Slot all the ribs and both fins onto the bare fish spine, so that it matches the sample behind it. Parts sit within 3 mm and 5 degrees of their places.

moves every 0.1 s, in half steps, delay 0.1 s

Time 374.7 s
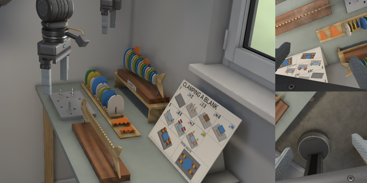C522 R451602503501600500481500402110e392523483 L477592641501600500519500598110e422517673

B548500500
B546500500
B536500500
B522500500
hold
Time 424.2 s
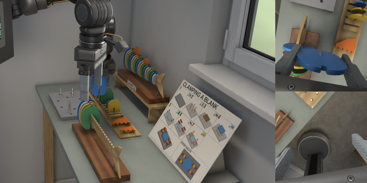C522 R474603498500600500481500402110e415523479 L466656648490596526593500538075e461556680

L484472395e513462400
L485488402e511478403
L488514425e512508430
L493534450e512528452
L498540477e510530471
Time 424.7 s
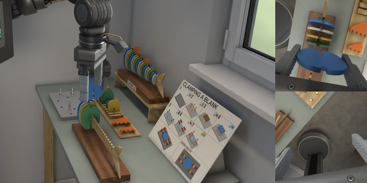C522 R474603498500600500481500402110e415522479 L463653625489596526592500538075e465550658

L499530493
L498516499
hold
hold
hold
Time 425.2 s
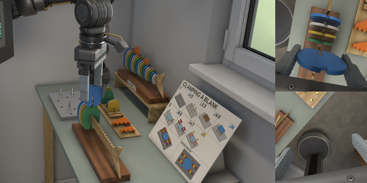C522 R474603499500600500481500402110e415522479 L463659623489596525592500538075e466555654

hold
L502512501
L502524501
L499548502
L499562502
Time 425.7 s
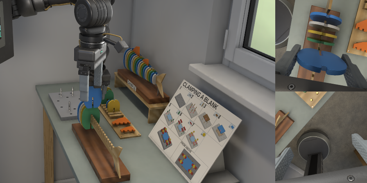C522 R474603498500600500481500402110e415523479 L463662623489596525593500538075e466557654

L499572502
L502568501
L500564500
L500560500
L500552500
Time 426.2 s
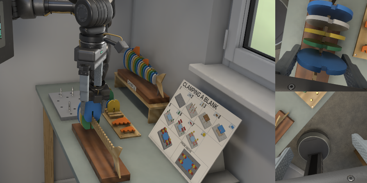C522 R474603498500600500481500402110e415522479 L463678623489596526592500538075e468570651

L500546500
L500534500e499534502
L500524500e500534504
L500512500
hold
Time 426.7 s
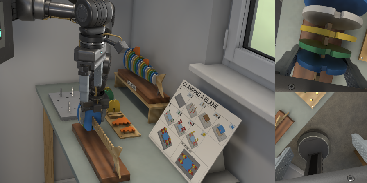C522 R474603498500600500481500402110e415523479 L463687623489596526592500538075e468579651

hold
hold
L500502500500500500517
hold
hold
hold
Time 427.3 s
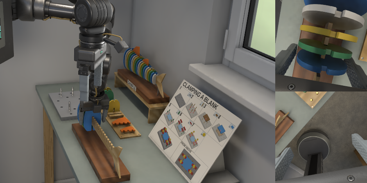C522 R474603498500600500481500402110e415523479 L463687623489596525592500538092e468580651

L500492500
L498478499
L500452500
L500426500
L499410506
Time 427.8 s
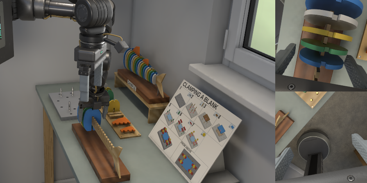C522 R474603498500600500481500402110e415523479 L463681623490596525593500538092e468577652

L499412515e494428526
L500430540
L502456570
L503482599
L504500615
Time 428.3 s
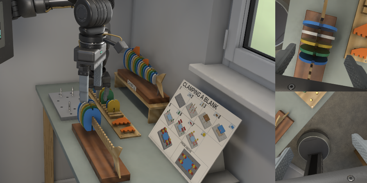C522 R474603498500600500481500402110e415523479 L463665630490596525593500538092e467563661

L503508622
L502510623e465498608
L502510623e460498601
L503510622
L503512622
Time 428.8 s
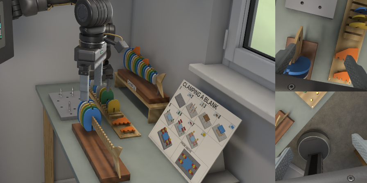C522 R474603499500600500481500402110e415523479 L464666658489596525593500538092e459562687

L503510622
L502510623
L503510622
L503510622e434522581
L504510620
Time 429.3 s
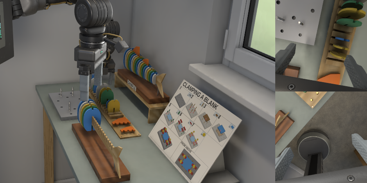C522 R474603499500600500481500402110e415523479 L465669691489596525592501538092e446565709

L503510622e435528566
L502510623e436526558
L501512621
L504514615
L503520599e465524527
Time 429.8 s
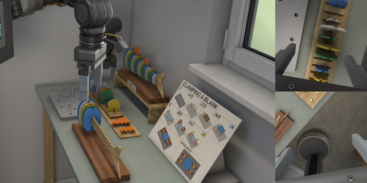C522 R474603499500600500481500402110e415523479 L465672720489596525592501538092e430571725

Re500498500 L502534574e479532516
L501540545e493534505
L503536521e498526499
L501522507
L503510499
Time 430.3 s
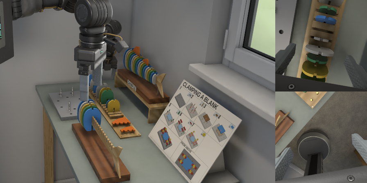C522 R474603499500600500481500402110e415523479 L465680734489596525592500538092e425577728

hold
hold
hold
L498512499
L498526499
L498550499e512528490
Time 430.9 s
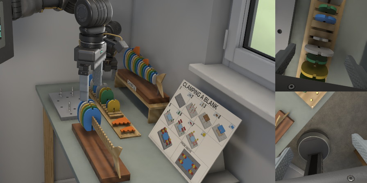C522 R474603498500600500481500402110e415523479 L465681734490596525592500538092e426578728

L500568500e516540486
L500572500
L501564498
L501546498
L498530499
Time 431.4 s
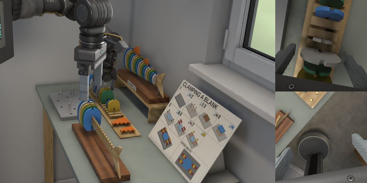C522 R474603499500600500481500402110e415523479 L465696734489596525592500538092e430586724

hold
hold
L500500500
L500500500500502500474
hold
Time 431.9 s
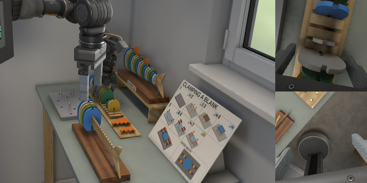C522 R474603498500600500481500402110e415523479 L465700734490596525592500538092e431589723

hold
hold
hold
hold
L500492500500500500493
L500478500500500500504
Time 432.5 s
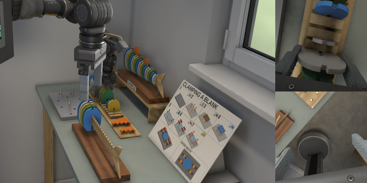C522 R474603498500600500481500402110e415523479 L465700734490596525593500537072e431589723

L501454498
L501424494
L498404481
L499396462
L498404439
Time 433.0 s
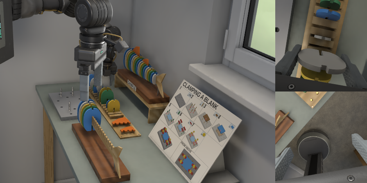C522 R474603499500600500481500402110e415523479 L465684731490596525593500537072e426582727

L500418418e514464494
Re500498500 L500436400e534462476
Re500500500 L499456388e551460463
L498470381e562462450
L498476377e566464443
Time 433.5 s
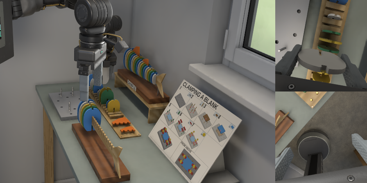C522 R474603498500600500481500402110e415522479 L465668710490596526593499537072e430573725

L499478379e567464435
L499480379e571462423
L498478377e571458414
L497482378e566470410
L497480378e561470403
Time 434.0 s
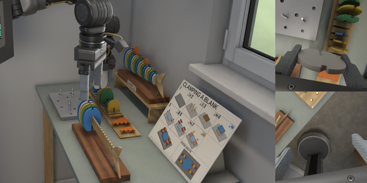C522 R474603499500600500481500402110e415522479 L465663681490596526593500537072e446564709

L499478377e557466396
L499478379e551470396
L498480381e544482397
L497480378e537484396
L497480378e530470383
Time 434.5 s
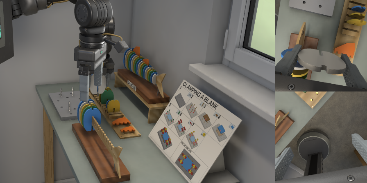C522 R474603498500600500481500402110e415522479 L465658655490596526593500537072e459557685

L499484379e524472383
L499488384e518482391
L499498393
L499512415
L499524442
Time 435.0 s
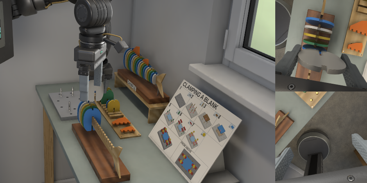C522 R474603498500600500481500402110e415522479 L465655626490596526593500537072e465553658

L501526471
L501520489
hold
hold
hold
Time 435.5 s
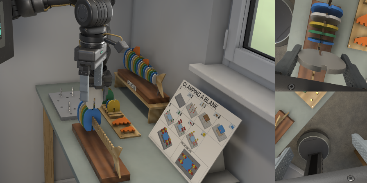C522 R474603499500600500481500402110e415522479 L465660618490596525593500537072e467557650

hold
L500514500
L499532502
L499558502
L501574503501500498500
L501584503e506562483
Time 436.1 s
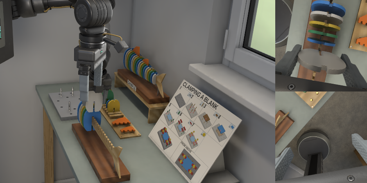C522 R474603498500600500481500402110e415522479 L465665618489596525593500537072e467562649

L500580500e505556485
L500568500e503548486
L500558500
L500544500
L500532500
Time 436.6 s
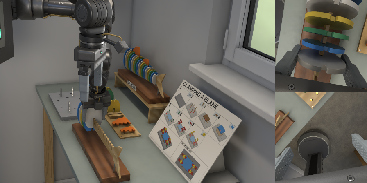C522 R474603498500600500481500402110e415523479 L465683619490596526593500537072e468575645

L500516500
hold
hold
L500502500500500500517
hold
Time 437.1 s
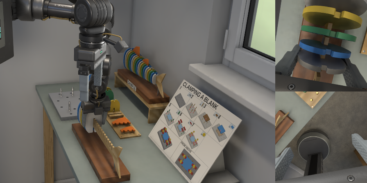C522 R474603498500600500481500402110e415522479 L465687619490596526593499537072e468579645

hold
hold
hold
hold
L497492501
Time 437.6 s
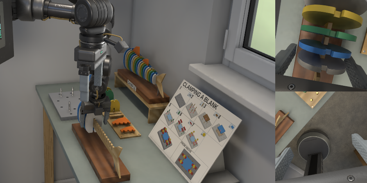C522 R474603498500600500481500402110e415523479 L465688619490596526593499537089e468579645

L500480500
L500456500
L500430500
L499408502e498428519
L499402506e495420524
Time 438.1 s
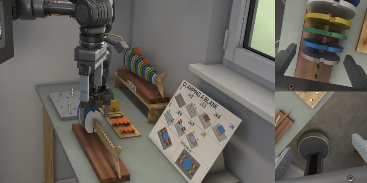C522 R474603498500600500481500402110e415523479 L465678619490596526593499537089e468573647

L501412521e492428534
L502438546e492450549
L504466573e491470569
L506496598e489488586
L506514612e486500598
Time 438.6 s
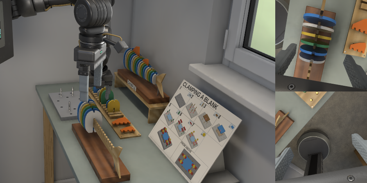C522 R474603498500600500481500402110e415522479 L465662626491596526593499537089e466559657

L506518616e481506598
L507518614e477508598
L506520616e472510600
L507520614
L506520616e460524601
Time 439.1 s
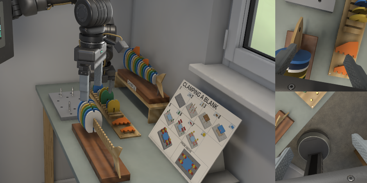C522 R474603498500600500481500402110e415522479 L467667656490596525593500537089e461560680

L506520616e455528596
L505522618e450528594
L507520614e448528588
L507518614e444530584
L507518614
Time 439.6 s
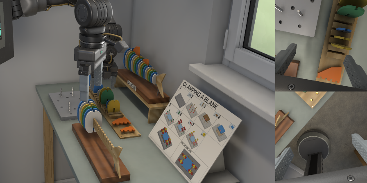C522 R474603499500600500481500402110e415523479 L468671684490596525593500537089e450566703

L506522616e443530568
L508518613500498500500
L507520610
L506520598e461528539
L504524580
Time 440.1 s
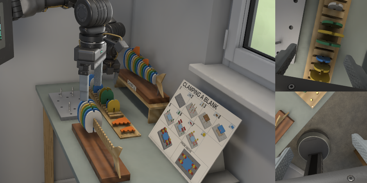C522 R474603499500600500481500402110e415523479 L470676712489596525592500538089e438572718

L502526555
L501524530
L501516512
L501508503
hold
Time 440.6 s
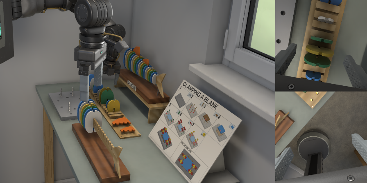C522 R474603498500600500481500402110e415523479 L470682722489596525592500538089e434577722

hold
hold
L501510498e501510498
L501526498e498524499
L500550500e506536492
L500566500e511540486
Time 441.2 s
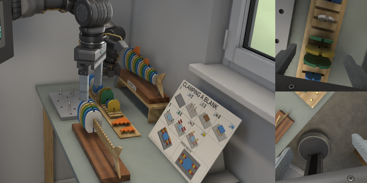C522 R474603498500600500481500402110e415522479 L470684721490596525592500538089e434579722

L500568500
L498562499
L500544500
L500528500
L500512500
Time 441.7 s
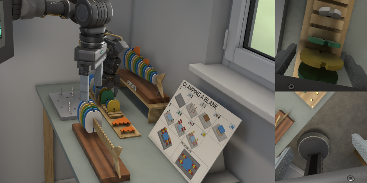C522 R474603498500600500481500402110e415522479 L470698722489596526592500538089e437588718

hold
hold
L500500500500500500474
hold
hold
hold
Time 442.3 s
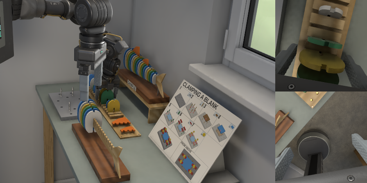C522 R474603498500600500481500402110e415522479 L470700722489596525592500538079e438589717

hold
hold
L500496500500500500493
L500486500500500500504
L501470498
L499442497
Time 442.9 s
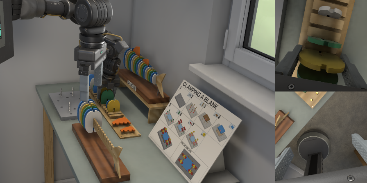C522 R474603498500600500481500402110e415522479 L470699722489596525592500538069e437589717

L499416493
L498398481
L496394467
L498402445
Re500502500 L496414425e515454487
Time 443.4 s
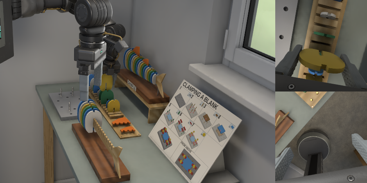C522 R474603499500600500481500402110e415522479 L470680718490596525593499538069e433579723

L497434405e535452470
L496452394e550450453
L496468385e557450441
L494478384e558460435
L493482381e561466425
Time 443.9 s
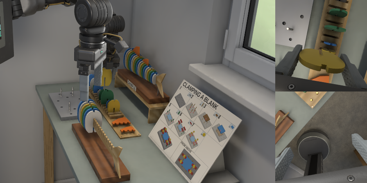C522 R474603498500600500481500402110e415523479 L470665696490596526593499538069e441568715

L495484382e560468418
L495484382e556476416
L494484384e552472407
L495484382e547468403
L496484385e543472398
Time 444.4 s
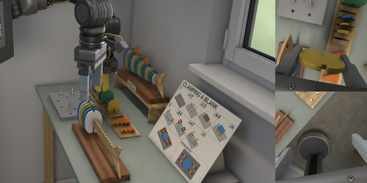C522 R474603498500600500481500402110e415523479 L469661668490596526592500538069e455561695

L495482382e536484402
L495482382e532490402
L494484384e526482392
L494486384e518472384
L495490386500502500500
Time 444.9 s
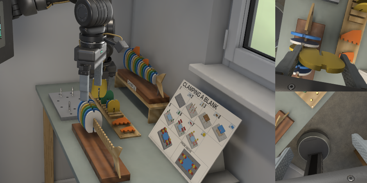C522 R474603499500600500481500402110e415522479 L467657637489596526592500538069e464556670

L495496391
L495510409
L497522434
L499528462
L500524482
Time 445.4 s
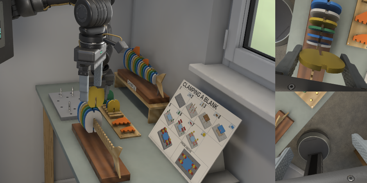C522 R474603498500600500481500402110e415523479 L467657616489596526593500537069e466556648

L500514496
hold
hold
hold
L502514501
L501530503
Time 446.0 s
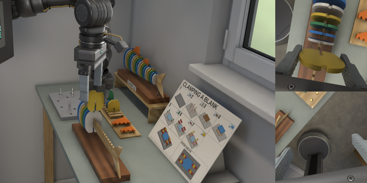C522 R474603498500600500481500402110e415523479 L467661614490596526593500537069e467559645

L501556503e505538489
L501570503499498497500e504550487
L499578502e504554487
L500576500
L500566500
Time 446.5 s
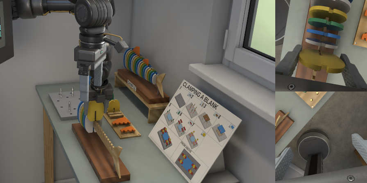C522 R474603498500600500481500402110e415523479 L467674614490596526592500538069e468568643

L500556500
L500542500
L500530500
L500516500
hold
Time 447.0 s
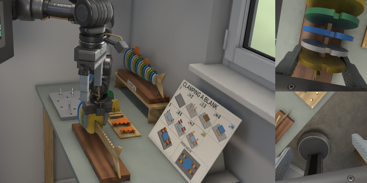C522 R474603498500600500481500402110e415523479 L467687614490596525592499538069e468578641

hold
hold
L499500502500500500517
hold
hold
hold
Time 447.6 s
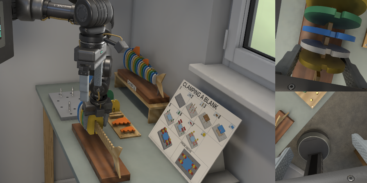C522 R474603498500600500481500402110e415523479 L467687614490596525592499538079e468579641

L500498500
L500486500
L500468500
L499438502
L499412506e498430517
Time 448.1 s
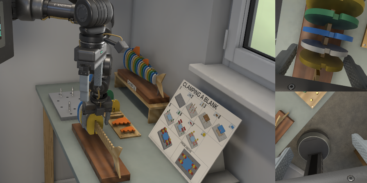C522 R474603498500600500481500402110e415523479 L467686614490596525592499538086e468577641

L501396521e496414531
L502392537
L503412563
L505440587
L506476607501500503500
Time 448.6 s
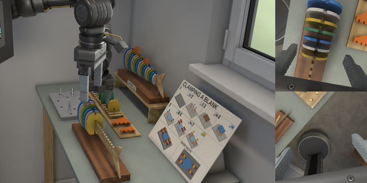C522 R474603498500600500481500402110e415522479 L467662620491596525593499538086e467559651

L508502615e484492597
L507522619e482508596
L508530617e479514594
L507534614e477522589
L508536615e471532597
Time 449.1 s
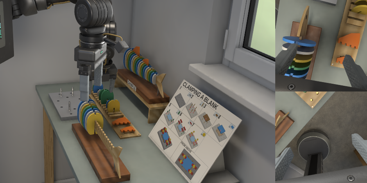C522 R474603498500600500481500402110e415523479 L469662647490596525593500538086e463557675

L508534617e464538601
L507534619
L508534617e458534586
L507534614e454538582
L507534614e447544581
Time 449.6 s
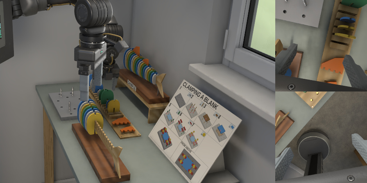C522 R474603499500600500481500402110e415522479 L471671676490596525593500538086e454565698

L507534614e449542573
L508532613e453532560
L507530610e457530552
L505530596e465532541
L505522576e467526531
